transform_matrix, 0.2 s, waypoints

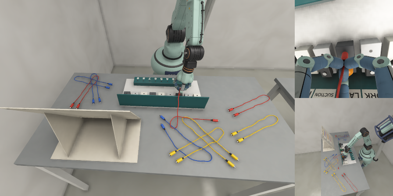R 371 -50 75, 4 -12 -99, 76 65 -5, 4, tips 0 -10 132, 8 5 133, -9 5 133. Base. Camera 950 -306 688, -67 6 -74, 11 99 -2
matrix: -0.650 0.760 0.036 0.371 0.752 0.648 -0.122 -0.050 -0.116 -0.052 -0.992 0.075; gripper: 0.004; thumb: 0.000 -0.010 0.132; index: 0.008 0.005 0.133; middle: -0.009 0.005 0.133
base: 0.000 0.000 0.000

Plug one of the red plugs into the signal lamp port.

matrix: -0.649 0.760 0.035 0.371 0.752 0.648 -0.122 -0.051 -0.115 -0.053 -0.992 0.068; gripper: 0.000; thumb: 0.000 -0.006 0.131; index: 0.004 0.002 0.131; middle: -0.006 0.004 0.131
